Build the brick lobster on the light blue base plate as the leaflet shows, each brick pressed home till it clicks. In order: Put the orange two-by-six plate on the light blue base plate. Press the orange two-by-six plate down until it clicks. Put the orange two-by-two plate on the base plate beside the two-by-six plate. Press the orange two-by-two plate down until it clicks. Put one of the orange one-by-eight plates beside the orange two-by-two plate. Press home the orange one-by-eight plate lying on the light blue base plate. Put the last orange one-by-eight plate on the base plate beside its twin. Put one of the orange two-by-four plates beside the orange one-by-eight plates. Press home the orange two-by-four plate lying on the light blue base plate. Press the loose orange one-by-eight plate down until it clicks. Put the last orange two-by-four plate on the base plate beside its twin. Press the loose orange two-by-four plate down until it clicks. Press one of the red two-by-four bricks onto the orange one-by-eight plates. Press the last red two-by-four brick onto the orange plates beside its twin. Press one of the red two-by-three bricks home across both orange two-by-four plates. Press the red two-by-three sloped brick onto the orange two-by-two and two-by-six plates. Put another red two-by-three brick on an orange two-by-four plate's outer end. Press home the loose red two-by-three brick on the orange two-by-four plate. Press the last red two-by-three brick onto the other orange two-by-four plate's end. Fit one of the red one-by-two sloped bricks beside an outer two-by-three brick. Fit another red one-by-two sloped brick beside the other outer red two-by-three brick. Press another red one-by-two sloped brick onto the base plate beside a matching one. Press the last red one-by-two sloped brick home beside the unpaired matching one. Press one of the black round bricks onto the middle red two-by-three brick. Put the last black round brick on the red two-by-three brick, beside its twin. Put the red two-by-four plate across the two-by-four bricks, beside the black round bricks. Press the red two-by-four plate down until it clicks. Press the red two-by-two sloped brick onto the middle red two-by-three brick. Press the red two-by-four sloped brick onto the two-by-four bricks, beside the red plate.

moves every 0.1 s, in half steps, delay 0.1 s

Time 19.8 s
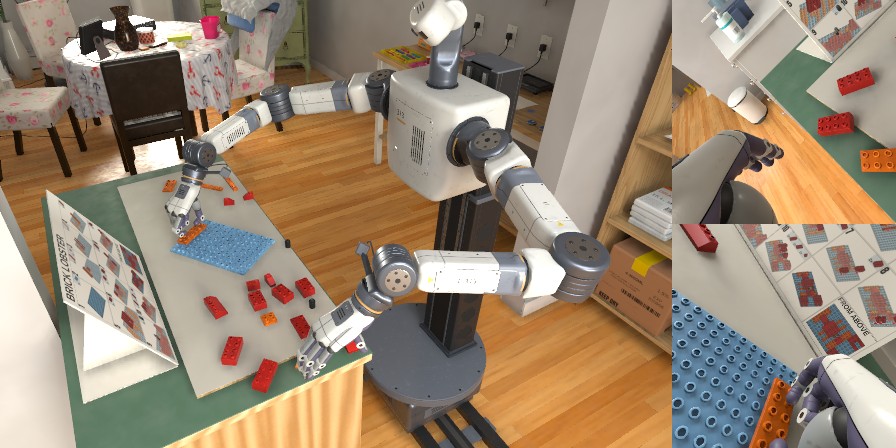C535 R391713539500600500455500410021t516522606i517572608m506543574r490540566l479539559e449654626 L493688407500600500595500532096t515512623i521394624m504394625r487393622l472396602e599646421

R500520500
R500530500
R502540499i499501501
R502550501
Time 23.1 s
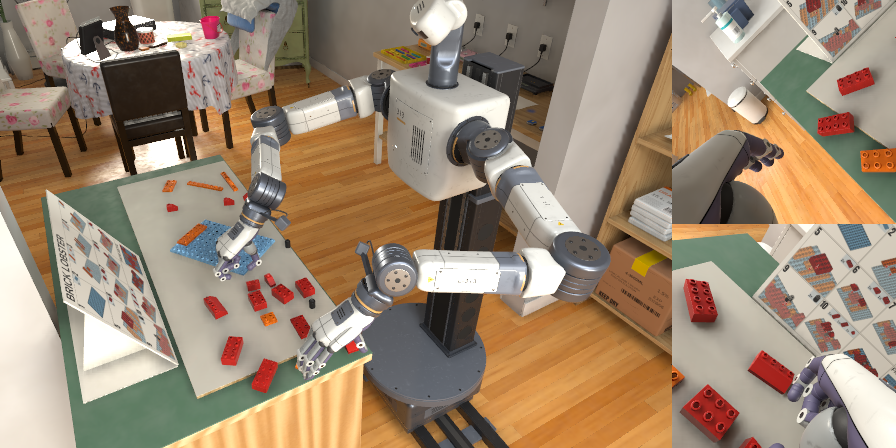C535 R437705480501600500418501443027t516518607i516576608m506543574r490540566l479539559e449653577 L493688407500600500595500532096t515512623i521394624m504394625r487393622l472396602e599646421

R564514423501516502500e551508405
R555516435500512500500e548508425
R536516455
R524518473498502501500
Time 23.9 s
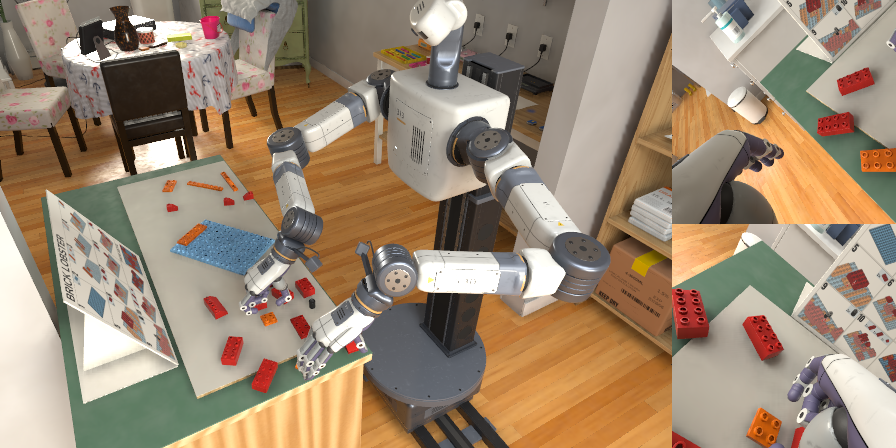C535 R454710459500600500411500455027t516518607i516576608m506543574r490540566l479539559e462657553 L493688407500600500595500532096t515512623i521394624m504394625r487393622l472396602e599646421

hold
R498510501
R498520501
R498532501
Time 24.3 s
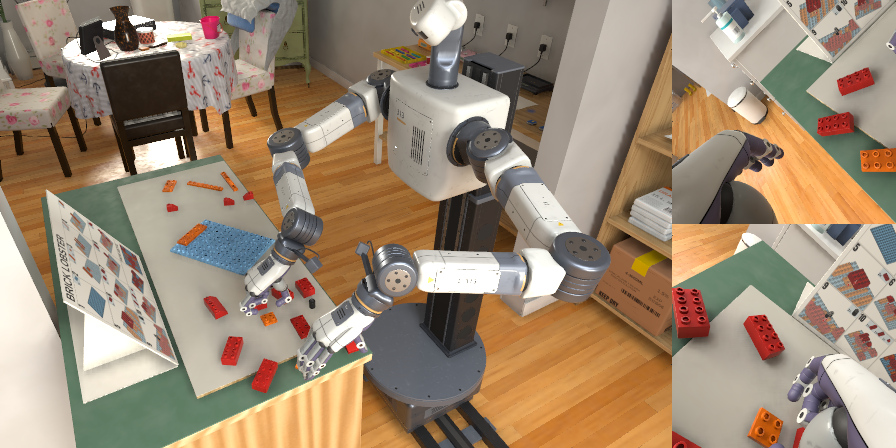C535 R454712459500600500411500454027t516518607i516576608m506543574r490540566l479539559e463658553 L493688407500600500595500532096t515512623i521394624m504394625r487393622l472396602e599646421

R498538501
R500534500
R500526500
R500516500
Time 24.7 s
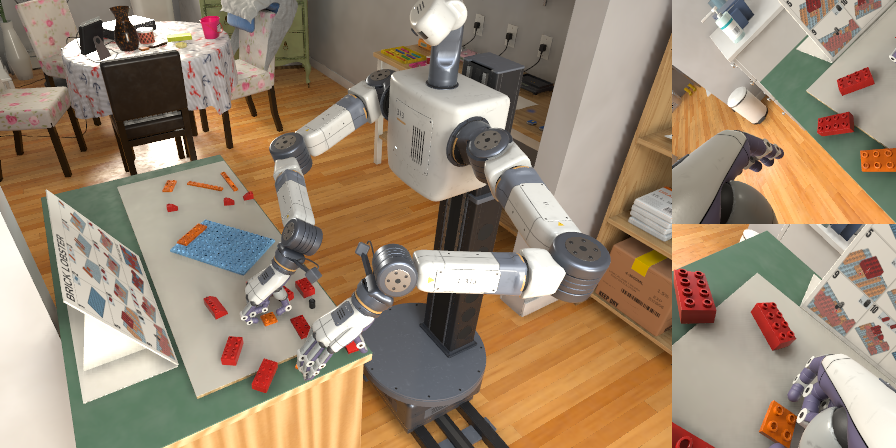C535 R454718459500600500411500454027t516518607i516576608m506543574r490540566l479539559e464661553 L493688407500600500595500532096t515512623i521394624m504394625r487393622l472396602e599646421

hold
R502506501
hold
Rt500501500i500498501
Rt500505500i500495501
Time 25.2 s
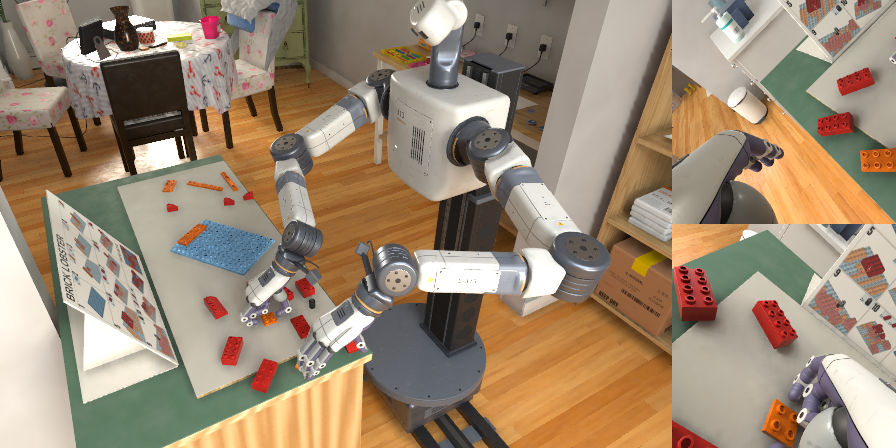C535 R454719459500600500411500455026t516518606i516576607m506543574r490540566l479539559e464661553 L493688407500600500595500532096t515512623i521394624m504394625r487393622l472396602e599646421

hold
hold
R502506501i501495500
Ri501495500
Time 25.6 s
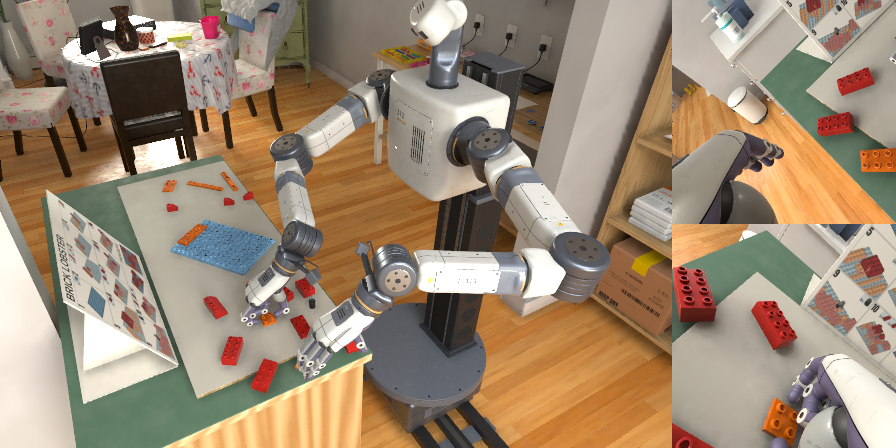C535 R454719459499600499411499455021t516523606i516574608m506543574r490540566l479539559e464661553 L493688407500600500595500532096t515512623i521394624m504394625r487393622l472396602e599646421

Rt500496500i501495500
Ri500495500
hold
Ri500496500
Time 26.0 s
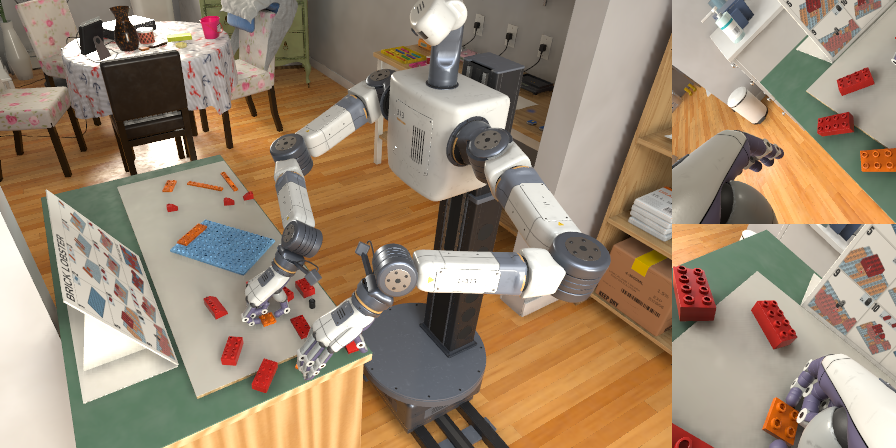C535 R453719459500600500411499455020t516521606i517569607m506543574r490540566l479539559e464661553 L493688407500600500595500532096t515512623i521394624m504394625r487393622l472396602e599646421

Ri501496500
Ri501496501
Ri500496501
Ri500496501
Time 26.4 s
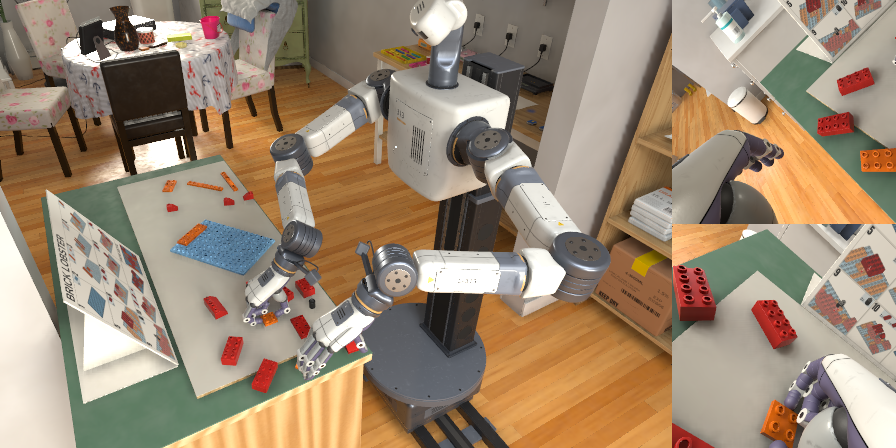C535 R453719459500600500411500455020t516520606i518565607m506543574r490540566l479539559e464662553 L493688407500600500595500532096t515512623i521394624m504394625r487393622l472396602e599646421

Ri500495500
hold
Rt500501500i500499500
Rt500504499i500498499m500500499r500500498l500500499
Rt501506499i501495498m500500497r500500497l500500497
R502492501t500506499r500500497l501500497
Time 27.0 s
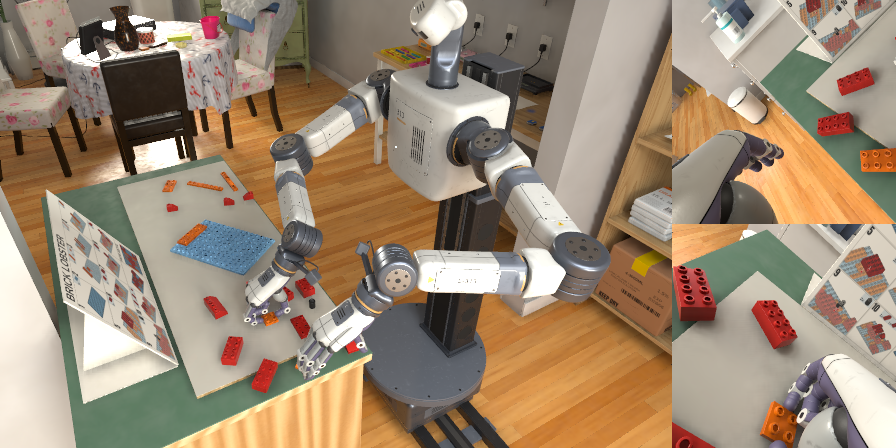C535 R454719459500600500411500455018t516521606i518564607m506543573r490540565l479539559e464661553 L493688407500600500595500532096t515512623i521394624m504394625r487393622l472396602e599646421

R502476499t500504499m500500497r500500497e493480498
R499466498i501493497m500500497r500500497l501501498
R500466500m500500497r500500497l500500498
R501478502m500500497r500500497l500500498
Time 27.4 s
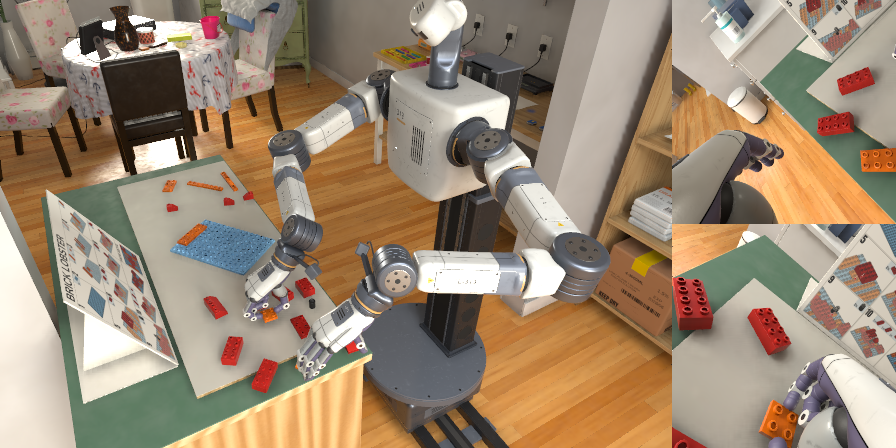C535 R454714459500600500411500455016t517523607i518565608m506543569r490540561l479540555e463659553 L493688407500600500595500532096t515512623i521394624m504394625r487393622l472396602e599646421

Rm500500497r500500497l500500498
hold
Rm500500497r500501498l500501498
hold
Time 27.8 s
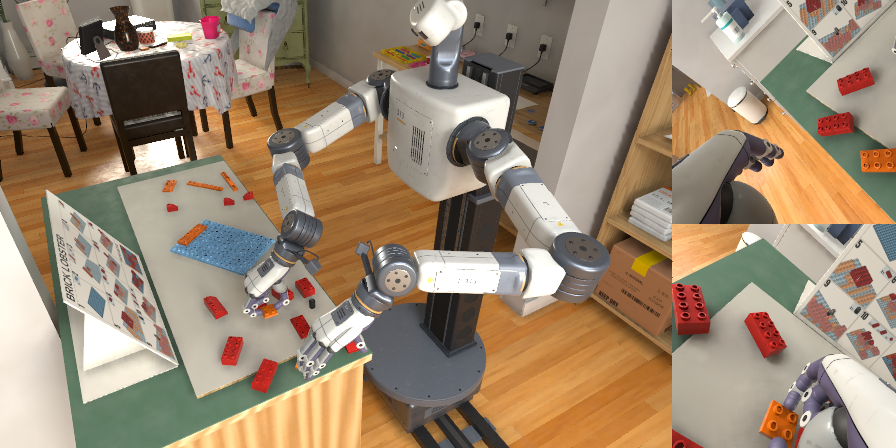C535 R454712459500600500411500454016t517523607i517565608m506543565r491540558l479540553e462657553 L493688407500600500595500532096t515512623i521394624m504394625r487393622l472396602e599646421

R494492508500498500500
R483480523500494500500m500502499r499501499l500501499
R464476549499486498500
R446478575497478497500
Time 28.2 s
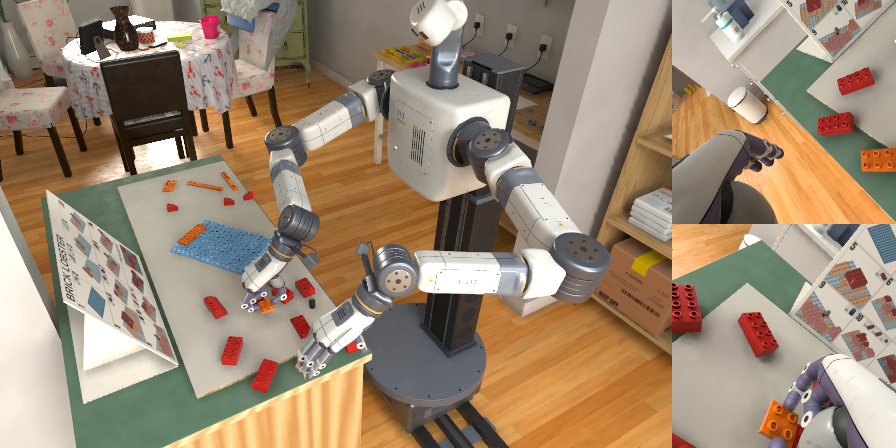C535 R452709462500600500413500452017t517523607i517565608m506544563r490541557l478541551e460657556 L493688407500600500595500532096t515512623i521394624m504394625r487393622l472396602e599646421

R430484595497472497500r500502499e438490622
R426488601497470497500e447486626
R428492602497470497500e460488627
R428496600497472497500e472490628
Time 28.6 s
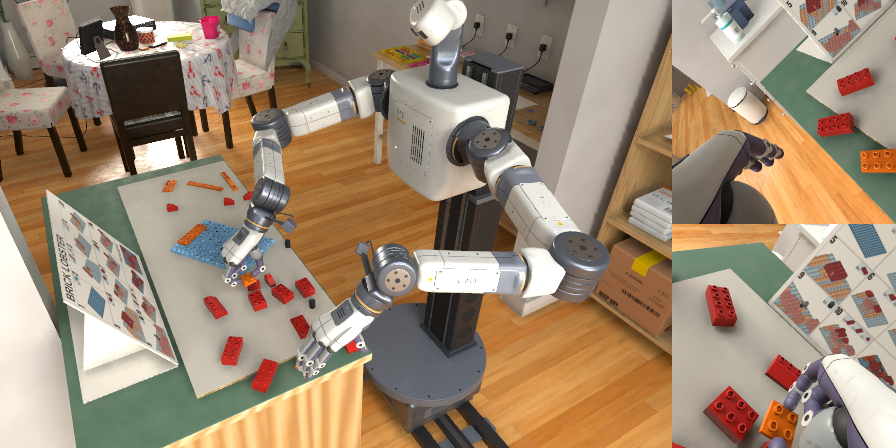C535 R437706482502600498424500435017t517523607i517565608m506545563r490543556l478542551e449654579 L493688407500600500595500532096t515512623i521394624m504394625r487393622l472396602e599646421

R426498601497472495500
R426500601498472494500
R426504601499472496500
R424506603499472496500
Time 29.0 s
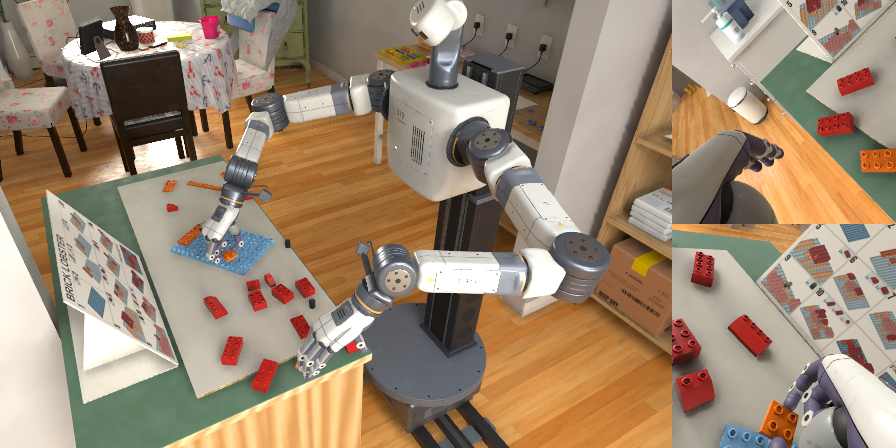C535 R422706504505600497440501420017t517523607i517565608m506545563r490543556l478542551e445653605 L493688407500600500595500532096t515512623i521394624m504394625r487393622l472396602e599646421

R429510598497476497500e508490577
R430512593497478497500e511494563
R437516583499482498500
R452522567499486498500
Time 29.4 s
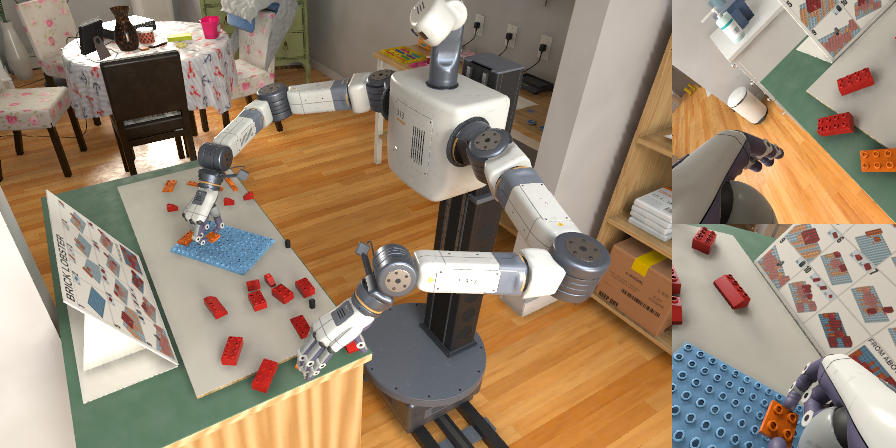C535 R407708525508600496454501411017t517523607i517565608m506545563r490543556l478542551e447651622 L493688407500600500595500532096t515512623i521394624m504394625r487393622l472396602e599646421

R469526546
R483526523
R494518508
R498508501
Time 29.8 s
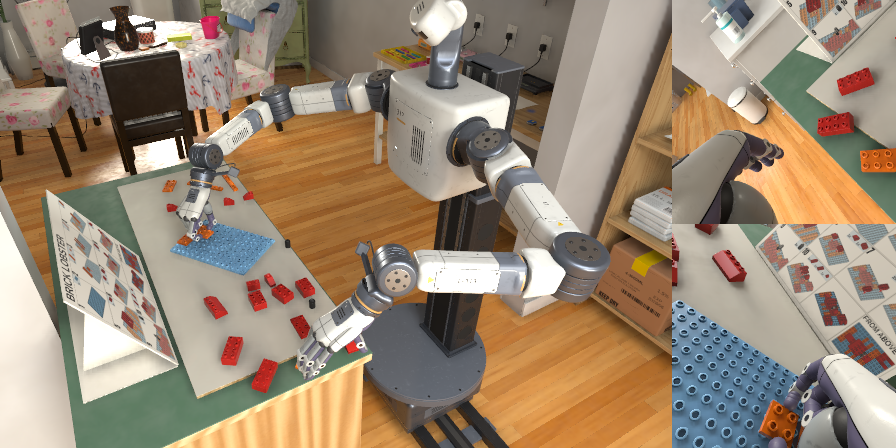C535 R401713533509600497458501409017t517523607i517565608m506545563r490543556l478542551e449654626 L493688407500600500595500532096t515512623i521394624m504394625r487393622l472396602e599646421

Rt498503498
hold
hold
R500504500
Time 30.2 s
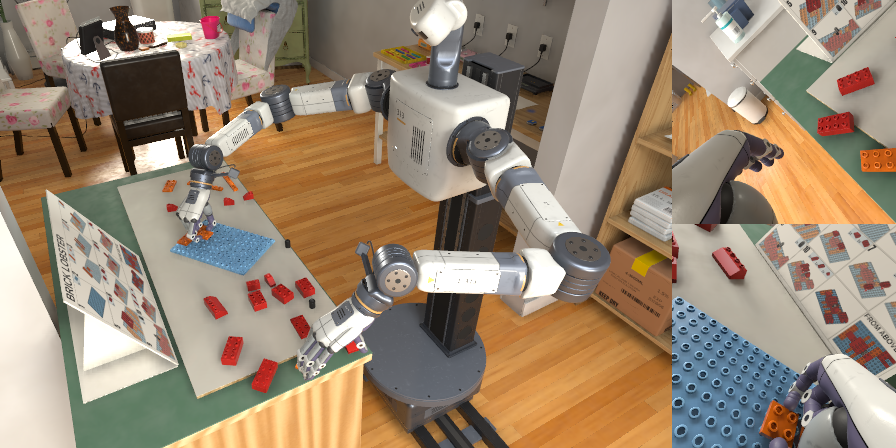C535 R401714533509600497458501409017t516523607i517565608m506545563r490543556l478542551e449654626 L493688407500600500595500532096t515512623i521394624m504394625r487393622l472396602e599646421

R500508500498498499500
R500508500495498497500
R500506500
R500506500500500500500
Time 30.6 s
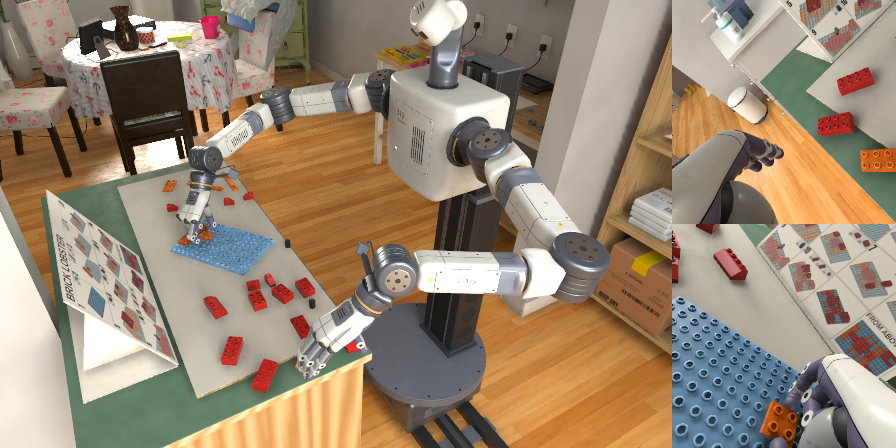C535 R401715533510599495459499409017t516523607i517565608m506545563r490543556l478542551e449656626 L493688407500600500595500532096t515512623i521394624m504394625r487393622l472396602e599646421

R502506499
R502506499
R500504500
hold
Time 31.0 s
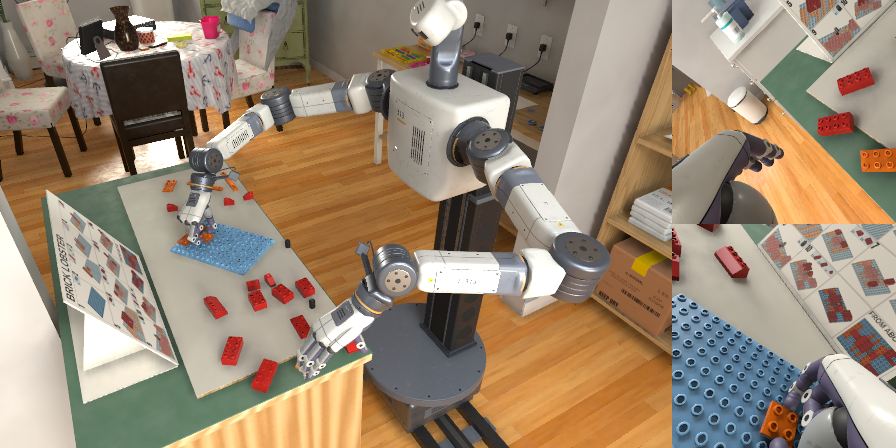C535 R401716533510599495459499409017t516523607i517565608m506545563r490543556l478542551e449656626 L493688407500600500595500532096t515512623i521394624m504394625r487393622l472396602e599646421

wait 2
Rt499502499i501495498
R500498500t500501500i500499500
Rt500498500i500502500
R500496500t500496501i500504500
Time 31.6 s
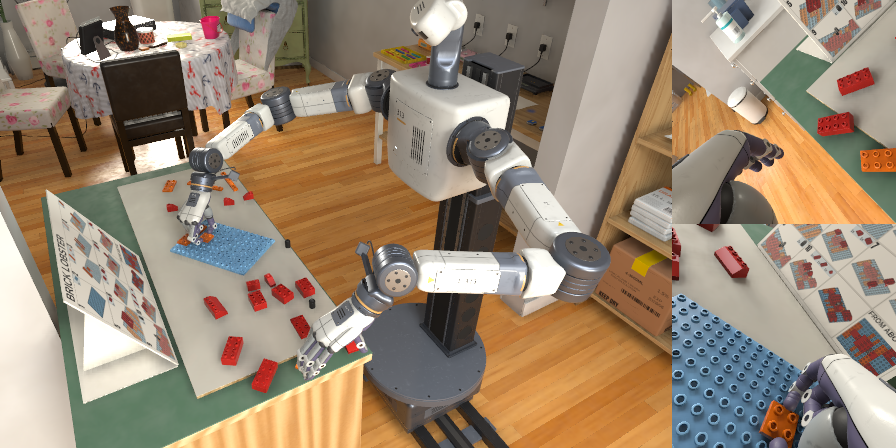C535 R401716533510599495459500409017t516523608i517565609m506545563r490543556l478542551e449656626 L493688407500600500595500532096t515512623i521394624m504394625r487393622l472396602e599646421

R500488500t499495501i499504500
R500480500t500499499i499506499m500499503r500499502l500499501
R500484500t500502498i499504499m500499507r500497503l501497503
Rm500498507r500499505l501498505
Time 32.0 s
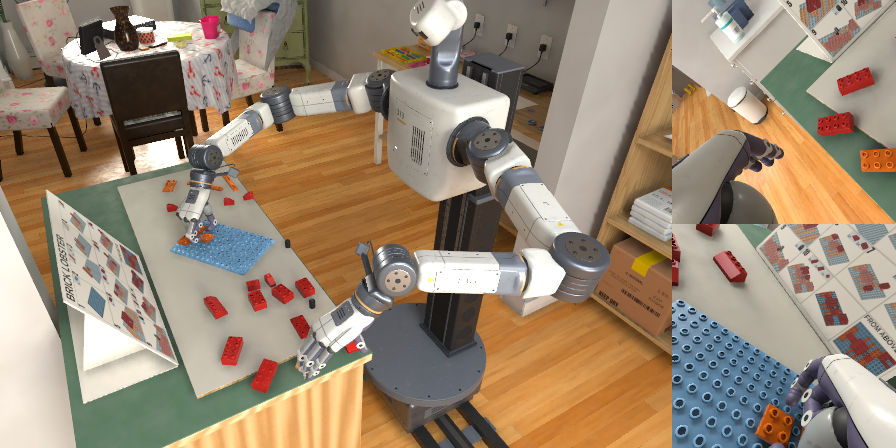C535 R401713533510599495459499409024t516519607i517571608m506544565r490542557l478541552e449655626 L493688407500600500595500532096t515512623i521394624m504394625r487393622l472396602e599646421

Rm500500506r500499504l500499503
Rm500500504l500500502
Rt501506500i501494500m500500504r500499505l500500504
R500500500501500502500t501512500i501488500
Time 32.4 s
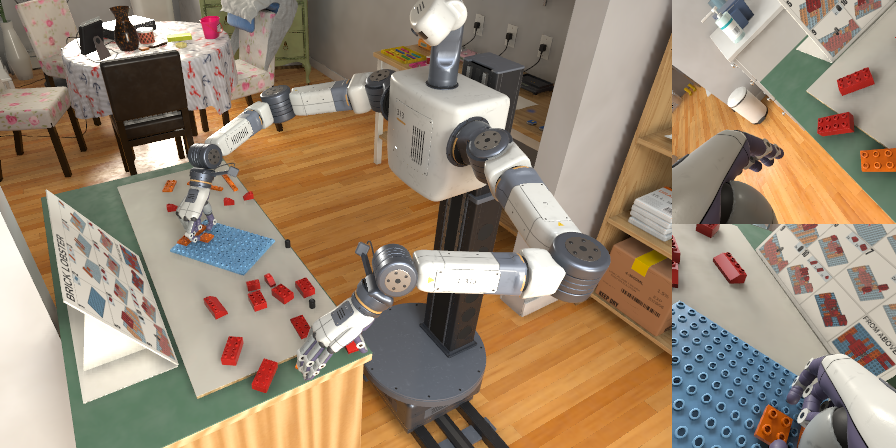C535 R401713533510599495459499409022t516521606i517572608m506544573r490541562l478539556e449655627 L493688407500600500595500532096t515512623i521394624m504394625r487393622l472396602e599646421

R500500500501500504500t501511500i501488500m500500501
R500500500503500505500i501495500
R500500500504500507500t501504500i501495500
R502500499504500507500t500504500
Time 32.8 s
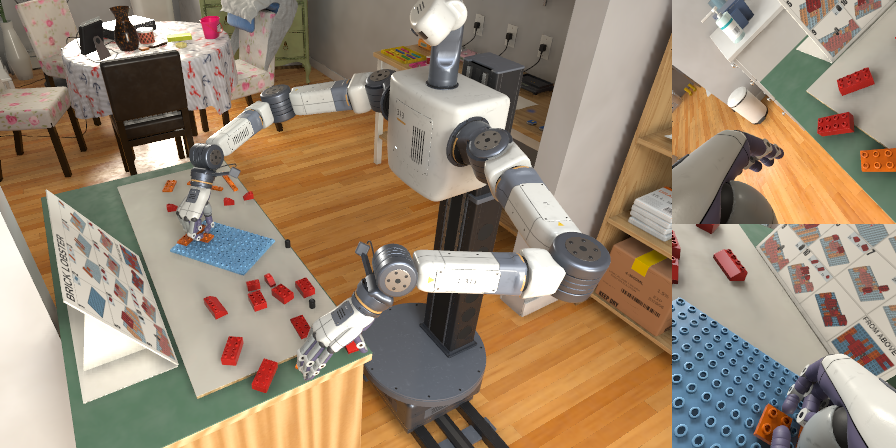C535 R401713533507600497459500409004t517533607i518561608m506543574r490540566l478539559e449654627 L493688407500600500595500532096t515512623i521394624m504394625r487393622l472396602e599646421

R502498499504502507500t500495499i500496499
R500498500504502507500t500502497i501491496m500500498r500500498l501500498
R501500502503500505500t500502500i500499500m500501500r500500501l501500500
R501502502501500504500t500502501i500502501m500500501r500500501
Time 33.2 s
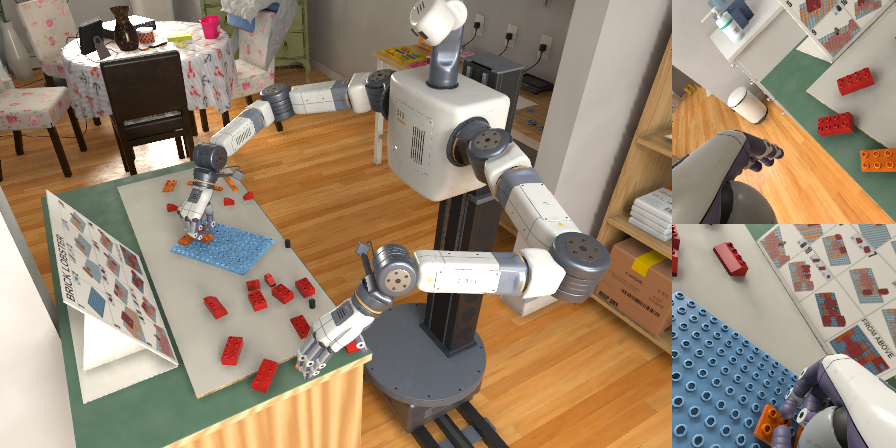C535 R401713533502600499458500409000t518534605i519553606m506543573r490540565l479539558e449654627 L493688407500600500595500532096t515512623i521394624m504394625r487393622l472396602e599646421

R501502502501500504500t500500501i499503502l500500501
R500506500t501503498i501496498m500500499r500500499l500500499
R502512499t500501500i500501500m499500500r499500500l500500501
R502516499m500500501r500500501l500500501
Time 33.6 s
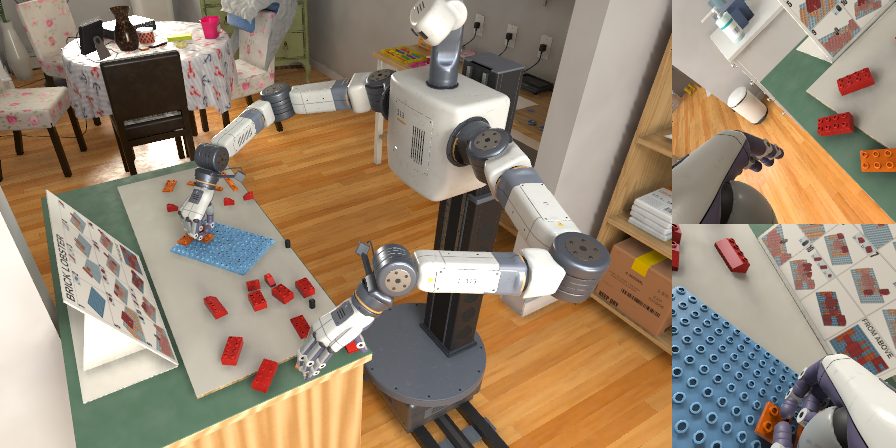C535 R401714534500600500458500409000t518537605i519554607m506543574r490540565l479539559e449654627 L493688407500600500595500532096t515512623i521394624m504394625r487393622l472396602e599646421

R500518500m500500501r500500501
R500520500
R500524500i499503502
R500524500t500499502e499502496
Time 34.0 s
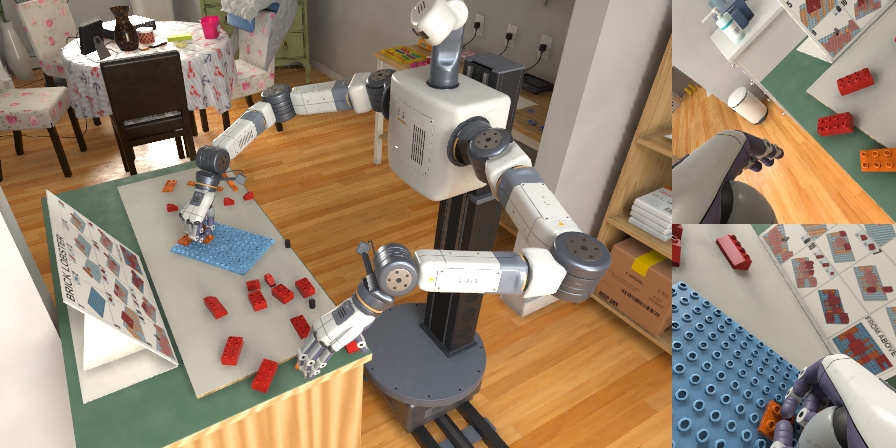C535 R401715534499600500458499409000t518538605i519555606m506543575r490540566l479539560e449655627 L494688407500600500595500532096t515512623i521394624m504394625r487393622l472396602e599646421

R500528500i499503503
R500528500505500497500t500499501i500501501m500500499r500500499l500500499
R500526500507500496500t500502500i500498500m500500497r500500498l500500498
R500518500503500497500t500504499i500497499r500500497l501500497
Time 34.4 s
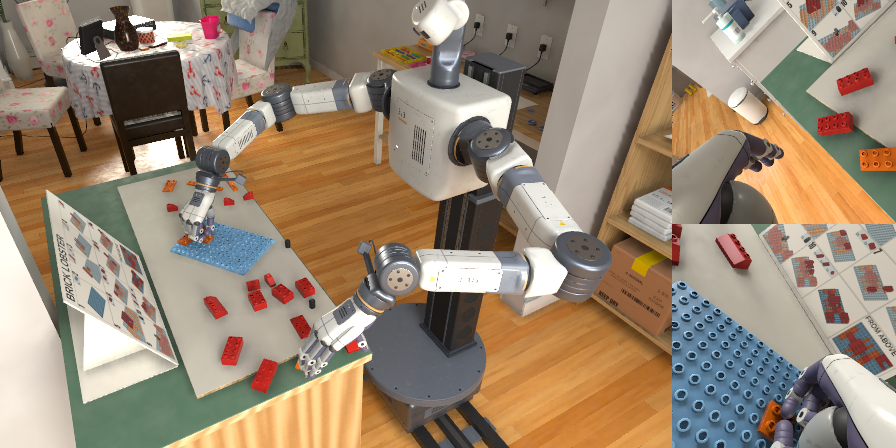C535 R401716533499600500458500409000t518537604i519555606m506544574r490540566l479539559e449654627 L494688408500600500595500532096t515512623i521394624m504394625r487393622l472396602e599646421

R502508501499498498500i500497500m500500497r500500497
R503496503t501503500m500500497r500500497l501501497
R503486503500500500500m500500497r500500497
R502486501t500496503i499504503m500499503r500500502l500500503
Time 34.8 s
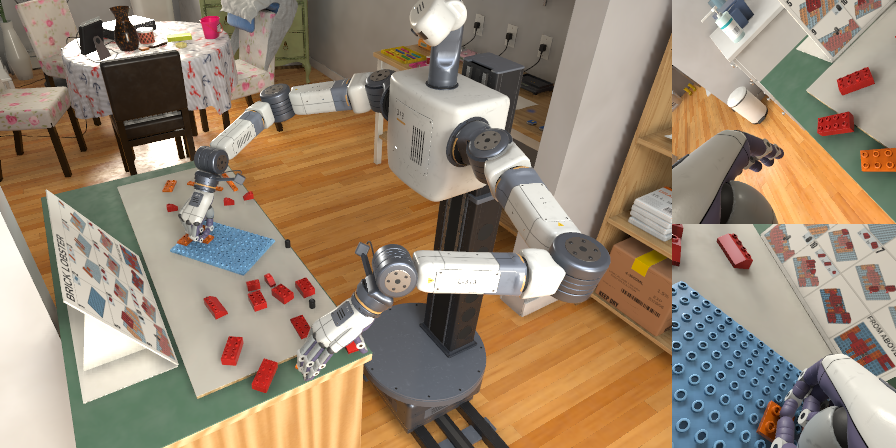C535 R401715534500600501459501409000t518541604i519553605m506544570r490540562l479540556e449654627 L493688407500600500595500532096t515512623i521394624m504394625r487393622l472396602e599646421

Rr500500502
Rr500500502
Rm500501502r500500502
R500498500t500494500i499506500
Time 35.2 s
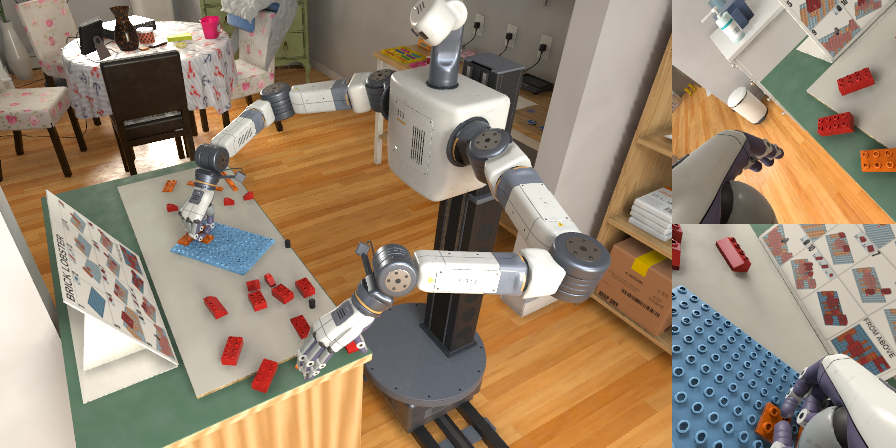C535 R401714534500600501458500409000t518537606i518557608m506543574r490540564l479539559e449653627 L493688407500600500595500532096t515512623i521394624m504394625r487393622l472396602e599646421

R500482506t500490500i499511499
R498468517500504500500t500490501
R498464552500514500500
R497470590500522500500t500498500
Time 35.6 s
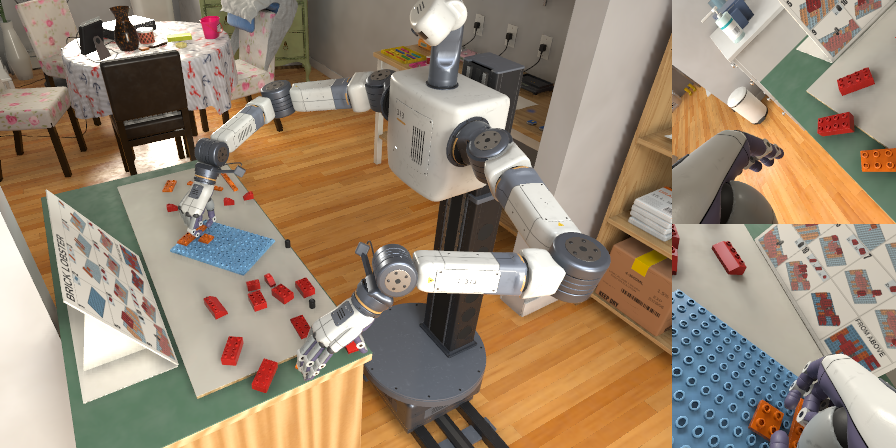C535 R401709536500600501456500410013t518527607i518567607m506544574r490540566l479539559e449652629 L493688407500600500595500532096t515512623i521394624m504394625r487393622l472396602e599646421

R496476615500526500500
R497486621500526500500e546474593
R498492623500526500500e551470590
R495494621500526500500
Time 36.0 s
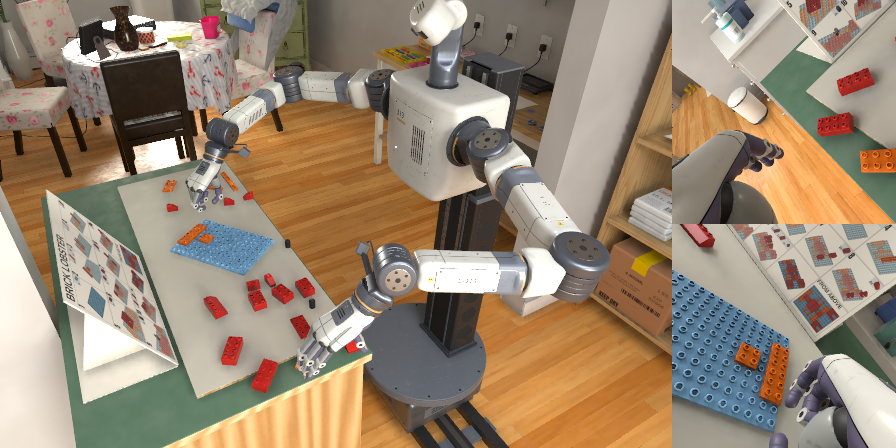C535 R401705561499600500440500420015t518526607i517568607m506544574r490540566l479539559e457647647 L493688407500600500595500532096t515512623i521394624m504394625r487393622l472396602e599646421

R495496621499528498500
R496500623499526498500
R496502623500526500500
R496504623502526499500
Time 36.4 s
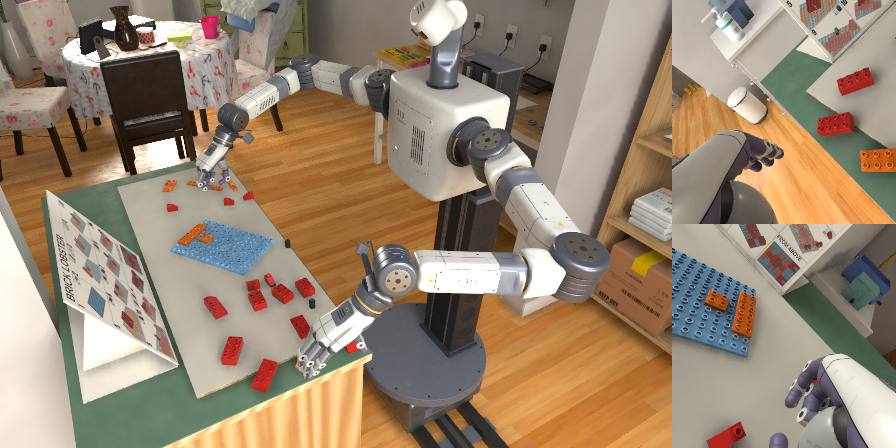C535 R400704587500600500425500433015t518526607i517568607m506544574r490540566l479539559e469642663 L493688407500600500595500532096t515512623i521394624m504394625r487393622l472396602e599646421

R496506615502522499500
R496510609500520500500
R496514594500516500500
R497516575500512500500
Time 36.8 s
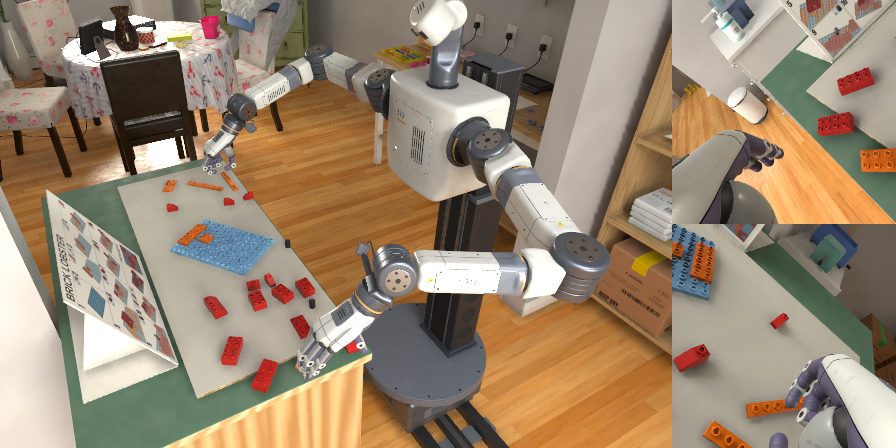C535 R400706611500600500415500447015t518526607i517568607m506544574r490540566l479539559e481637673 L493688407500600500595500532096t515512623i521394624m504394625r487393622l472396602e599646421

R497518551
R500516529
R499510513
hold
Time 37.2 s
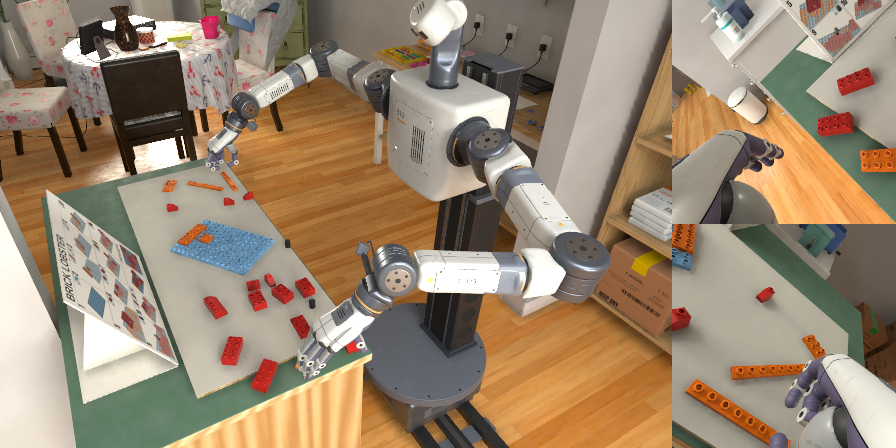C535 R400709621500600500414500450015t518526607i517568607m506544574r490540566l479539559e486636676 L493688407500600500595500532096t515512623i521394624m504394625r487393622l472396602e599646421

hold
hold
R500514500
R498526501
R499536502
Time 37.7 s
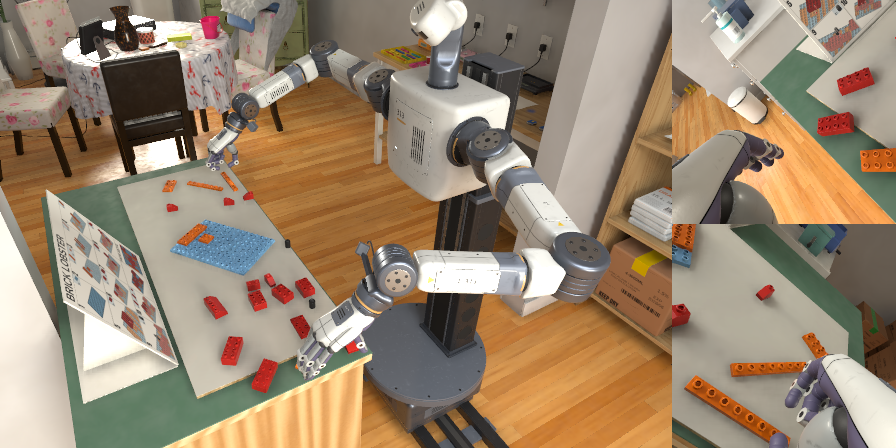C535 R400710621500600500414500450015t518526607i517568607m506544574r490540566l479539559e486636676 L493688407500600500595500532096t515512623i521394624m504394625r487393622l472396602e599646421

R499538502
R499534502
R500526500
hold
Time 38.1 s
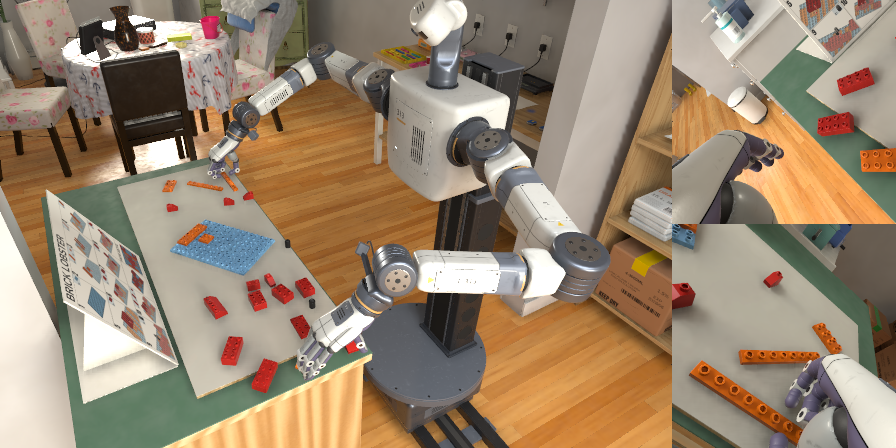C535 R399718622500600500414500450015t518526607i517568607m506544574r490540566l479539559e484637675 L493688407500600500595500532096t515512623i521394624m504394625r487393622l472396602e599646421

R500504500i500500501
hold
Rt499499500
Rt500505500i500496501
hold
Ri500495500
